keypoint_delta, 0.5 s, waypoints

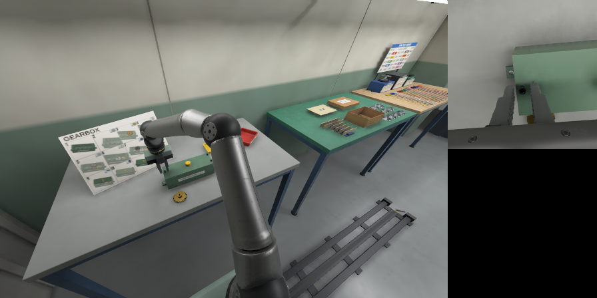R -291 552 537, 0 100 0, 89 0 45, 21. Base. Camera 650, 0 62 78, 100 0 0

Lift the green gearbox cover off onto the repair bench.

R512477506472500512526500488
